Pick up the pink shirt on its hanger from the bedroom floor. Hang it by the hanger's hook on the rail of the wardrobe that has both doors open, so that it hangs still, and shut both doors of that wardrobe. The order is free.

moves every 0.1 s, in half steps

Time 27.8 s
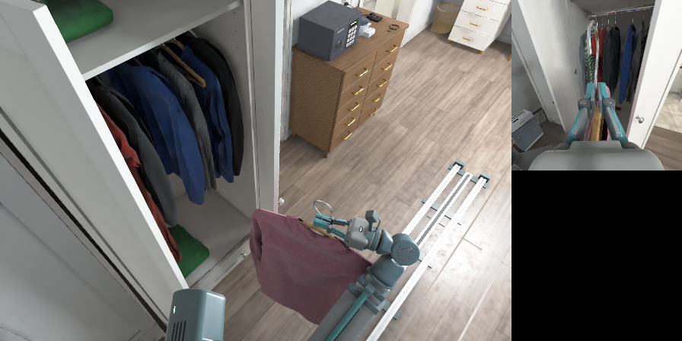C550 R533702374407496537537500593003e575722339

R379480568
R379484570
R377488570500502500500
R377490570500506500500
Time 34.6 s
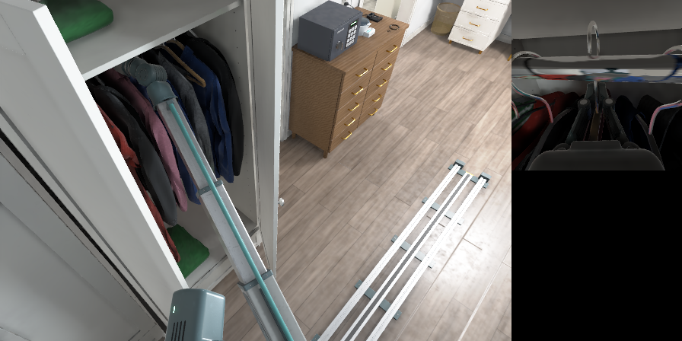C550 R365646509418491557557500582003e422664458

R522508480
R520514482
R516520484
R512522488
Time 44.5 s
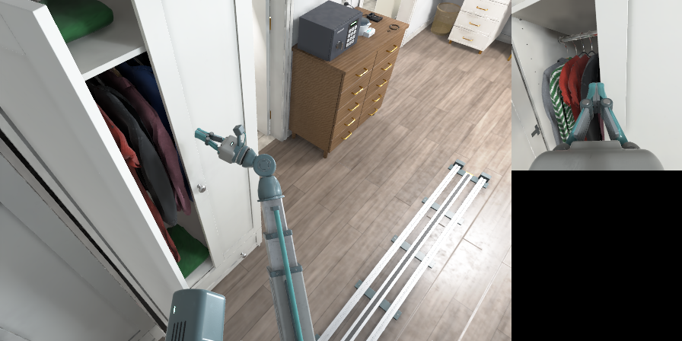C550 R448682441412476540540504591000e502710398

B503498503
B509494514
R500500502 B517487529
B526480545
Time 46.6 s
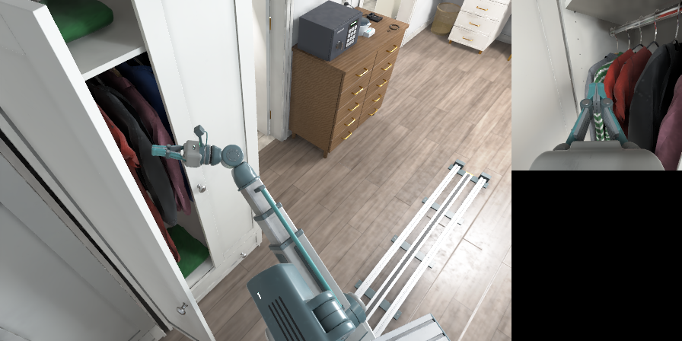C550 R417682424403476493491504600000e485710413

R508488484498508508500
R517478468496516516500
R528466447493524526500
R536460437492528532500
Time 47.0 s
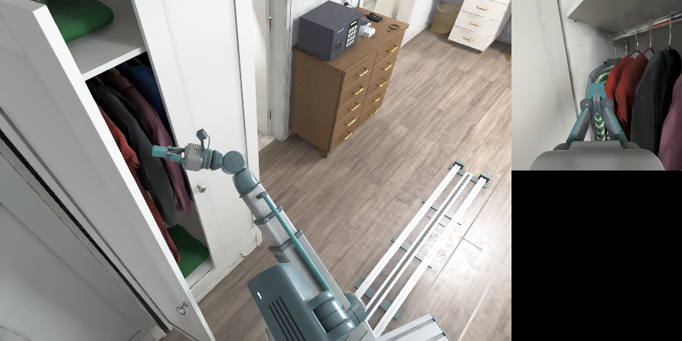C550 R419678420405469500498506600000e487711405

R542458434490530536500
R547456430489530537500
R550456427490528540500
R552458428490528540500
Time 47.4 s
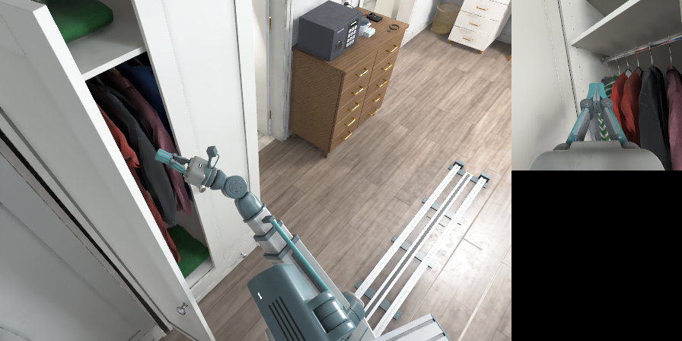C550 R427671409415451518513513598000e490715386

R555460427490528540500
R557462424488528539500
R559462418488528539500
R564464414489530537500
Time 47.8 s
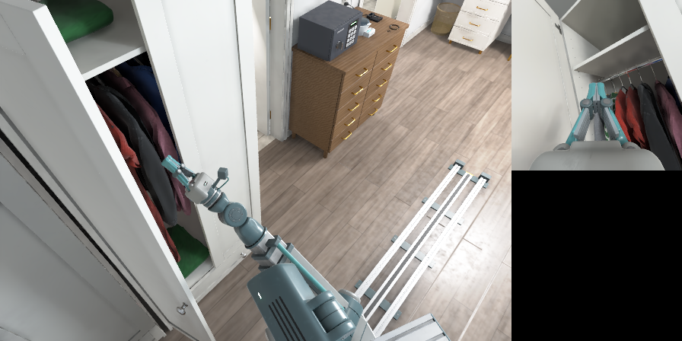C550 R436665396432435534525523594000e490719367

R567464409487530536500
R569466401486530535500
R569470392486528535500
R568478385486528535500
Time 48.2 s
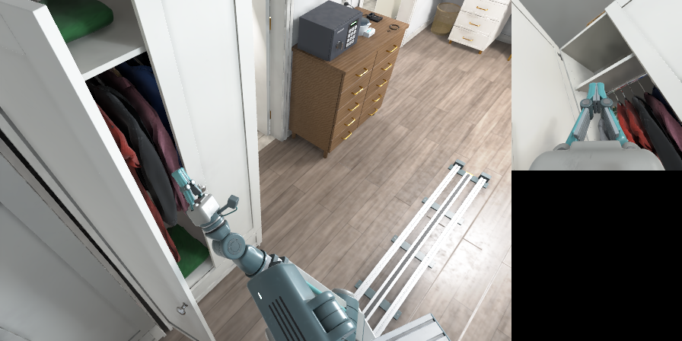C550 R446660380454427550535536586000e490719347

R564484375488524530500
R555492371490520527500
R537502366492516519500
R521512364494512515500
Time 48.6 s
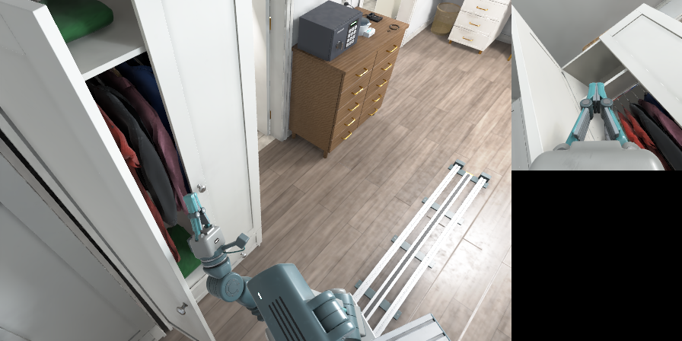C550 R456658359472425560539548579000e490719326

R501522362495506509500
R481530365497502505500
R459536374497500501500
R438542383497498496500
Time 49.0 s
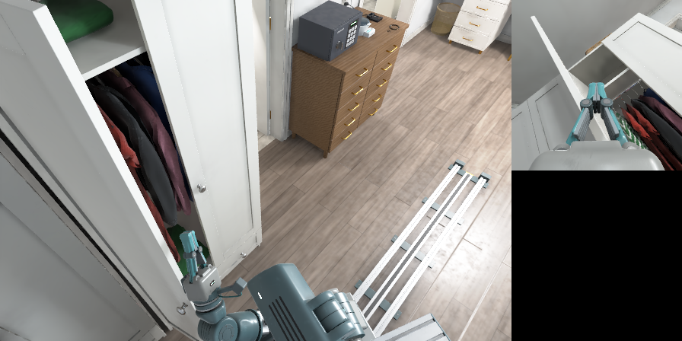C550 R455663337476426563539552576000e486721307

R414550407495496493500
R394556430492494489500
R380558466487494486500
R374560494483494484500
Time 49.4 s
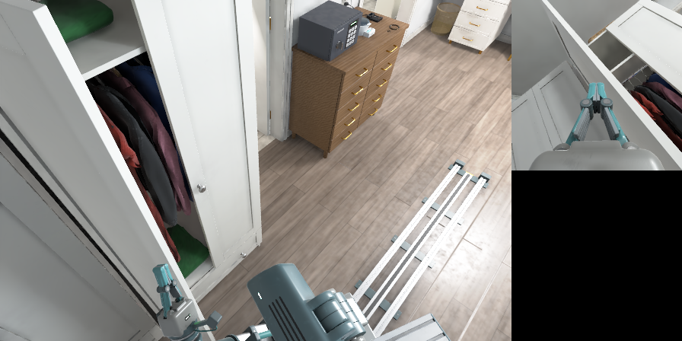C550 R439672323471430566540554574000e474725294

R378558525481496485500
R390558550477498488500
R424546575477504492500
R461534590478510495500
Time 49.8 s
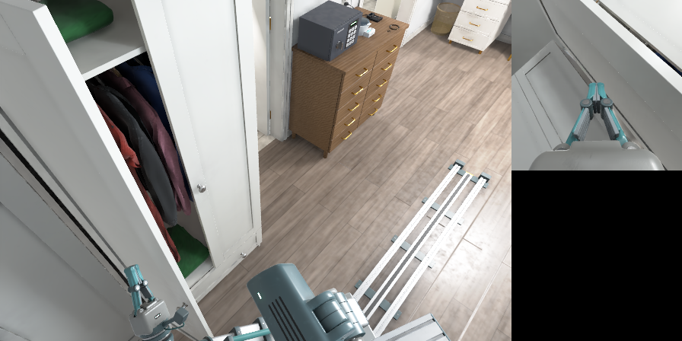C550 R420681330466441573543559568000e460727296

R503516592482512500500
R529506590486514504500
R546500597488516505500
R552500611487516507500
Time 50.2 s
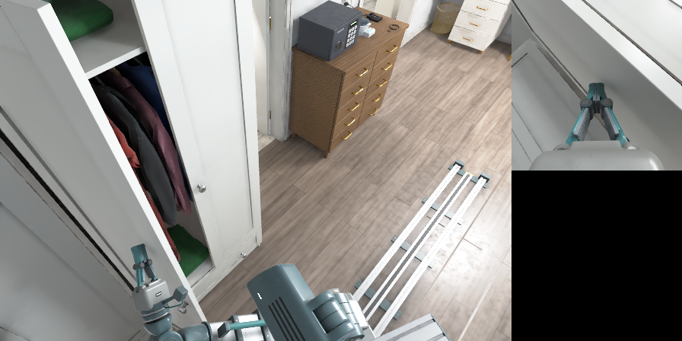C550 R421683343471447579547564560000e459726305

R552500632486516506500
R545500637486514504500
R531498637487512502500
R522498638487510502500
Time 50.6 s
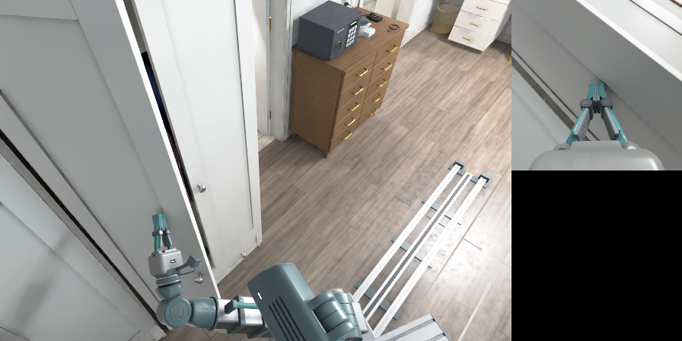C550 R430683367481453586551571550000e462724320

R510498639487506502500
R500498640488504501500
R487498640488502498500
R476498639488500498500
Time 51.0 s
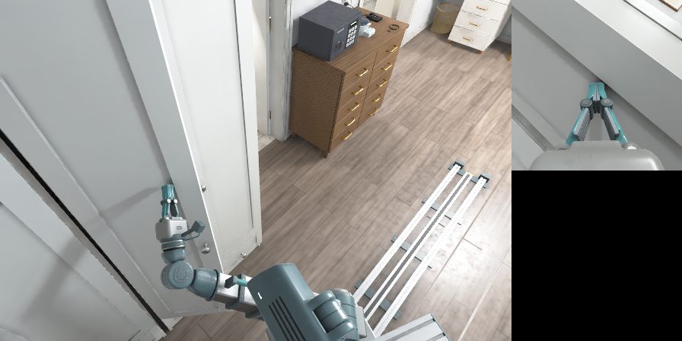C550 R431683391484459590552574543000e460720338

R463498637488496498500
R454498634488494496500
R442500630488492496500
R433500625489490494500
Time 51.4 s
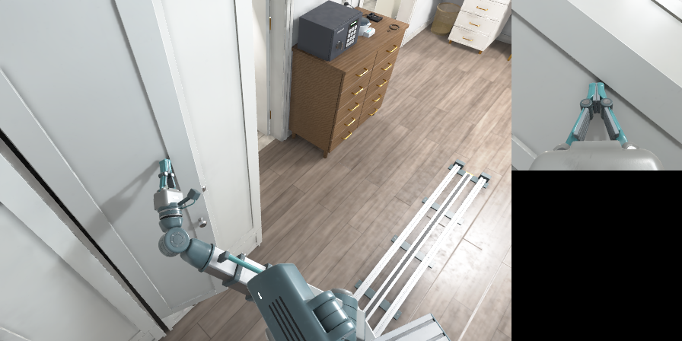C550 R424683413482465592552576539000e455716356

R429500612491488495500
R430498597492488494500
R441498573494488494500
R454498553
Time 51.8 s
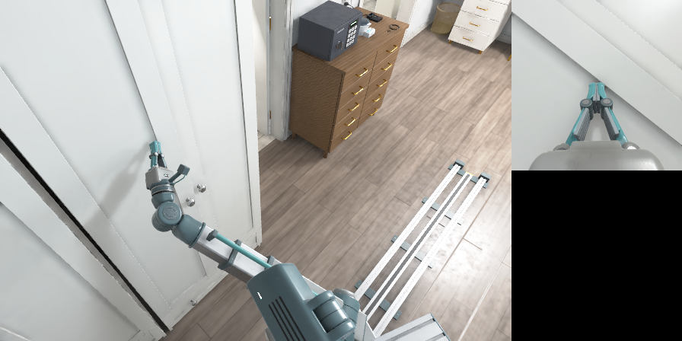C550 R413683431475470592552576538000e447713371

R471500530496494498500
hold
hold
hold
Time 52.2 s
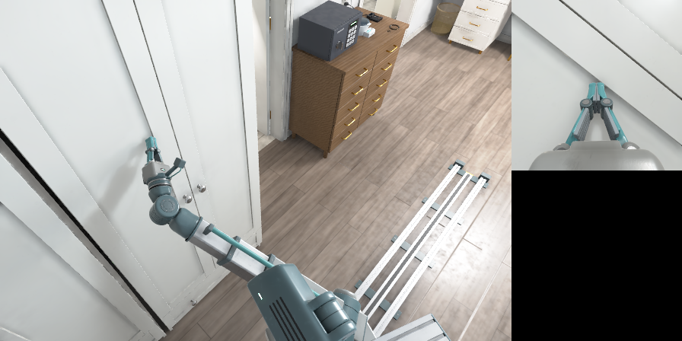C550 R410683434473472592551577539000e446712374

R515500485502502501510
R534500466504504502540
R561498442503506504540
R578498426504508505540
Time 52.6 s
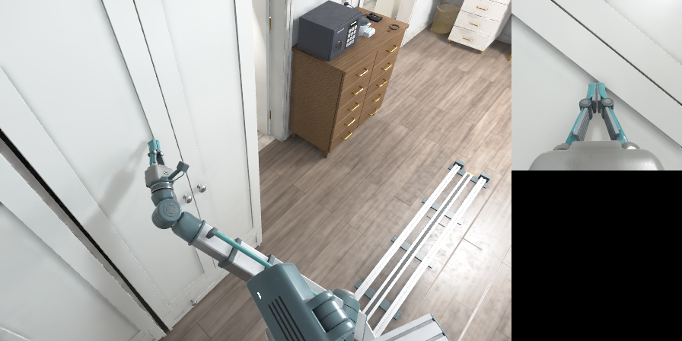C550 R415683430475471592551577539004e449713370

R585498421504508505540
R585500421504508505540
R575498431504508505540
R559500445504506502540
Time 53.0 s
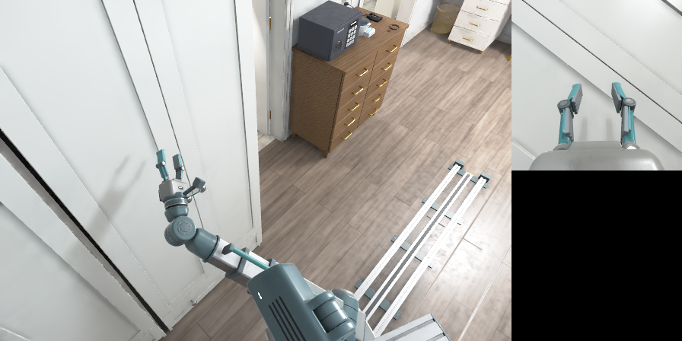C550 R429682417479468592551577538057e460715358

R536500467502504501538
hold
hold
R500500500
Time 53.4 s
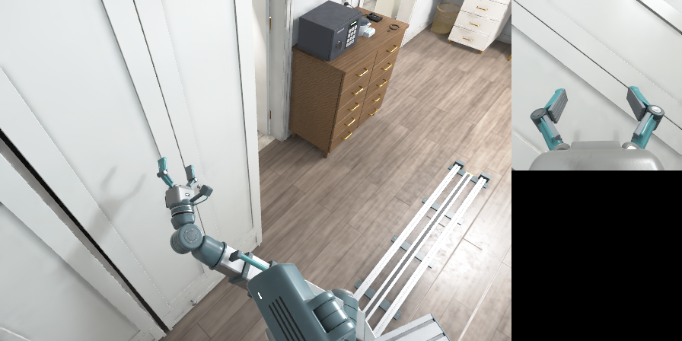C550 R433682412481467593551577538095e464716355

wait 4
R499500497
hold
hold
hold
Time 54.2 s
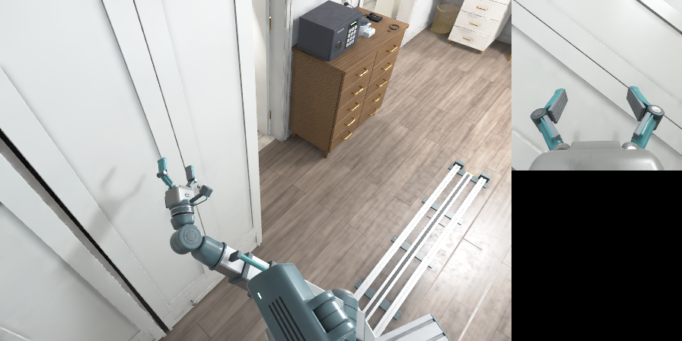C550 R433682412481467593551577538095e464716354

hold
hold
hold
hold
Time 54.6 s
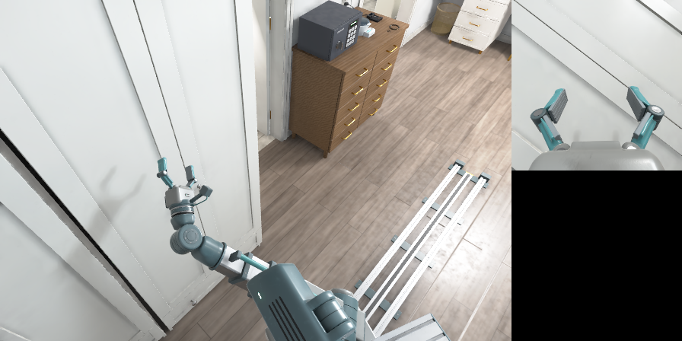C550 R433682412481467593551577538095e464716354

hold
hold
hold
hold
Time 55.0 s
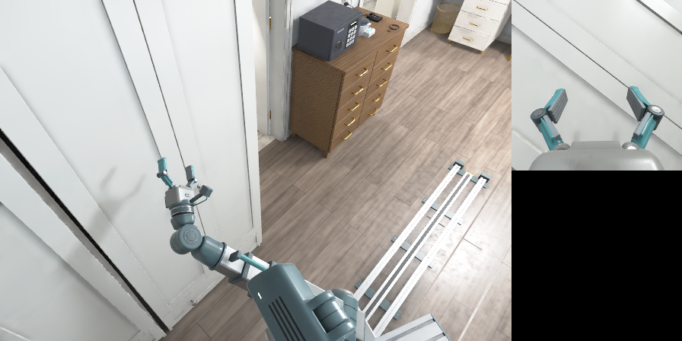C550 R433682412481467593551577538095e464716354

done
